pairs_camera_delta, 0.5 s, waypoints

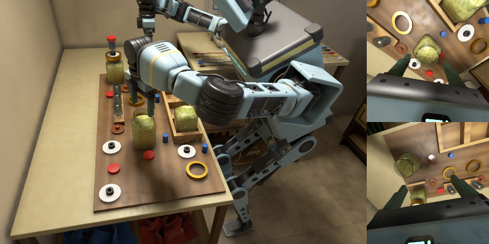R -155 -344 1170, -5 77 64, 21 63 -75, 110. L -141 -55 913, -5 77 64, 67 50 -54, 84. Base. Camera 735, 5 -77 -64

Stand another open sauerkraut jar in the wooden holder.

R: position x=+0 y=+0 z=+0 | L: position x=-3 y=+33 z=+28 rotation rx=-0.1 ry=-0.2 rz=+0.1 | base forward=+0 left=+0 turn_left=+0.0
